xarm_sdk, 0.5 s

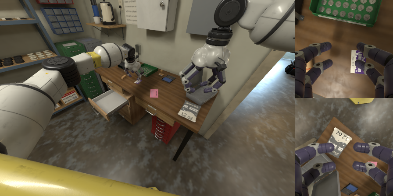R 649 -187 1063, 0 0 -100, -15 99 0, 48, tips 29 -36 211, 29 37 211, -29 37 211, -29 -37 211. L 1101 317 858, 45 2 -89, -27 -95 -16, 71, tips 29 48 234, 29 -48 234, -29 -48 234, -29 48 234. Camera 154 15 1405, 73 13 -67, 17 -99 0
right.set_servo_cartesian([649.1, -186.7, 1063.0, 180.0, 0.0, -171.2])
right.set_gripper_position(201)
right.move_thumb(29.5, -36.4, 211.0)
right.move_index(29.5, 36.8, 210.6)
right.move_middle(-29.5, 36.8, 210.6)
right.move_ring(-29.5, -36.8, 210.6)
left.set_servo_cartesian([1101.3, 316.5, 857.8, -169.9, -24.7, -20.1])
left.set_gripper_position(300)
left.move_thumb(29.5, 48.5, 234.3)
left.move_index(29.5, -48.4, 234.2)
left.move_middle(-29.5, -48.0, 234.2)
left.move_ring(-29.5, 48.5, 234.2)

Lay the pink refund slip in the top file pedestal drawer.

right.set_servo_cartesian([648.4, -186.8, 1063.6, 180.0, 0.0, -171.2])
right.set_gripper_position(204)
right.move_thumb(29.5, -36.5, 211.0)
right.move_index(29.5, 37.5, 210.7)
right.move_middle(-29.5, 37.5, 210.7)
right.move_ring(-29.5, -37.5, 210.7)
left.set_servo_cartesian([1096.2, 295.8, 840.1, -169.9, -24.9, -20.1])
left.set_gripper_position(301)
left.move_thumb(29.5, 47.9, 234.4)
left.move_index(29.5, -48.3, 234.3)
left.move_middle(-29.5, -48.4, 234.3)
left.move_ring(-29.5, 48.4, 234.3)
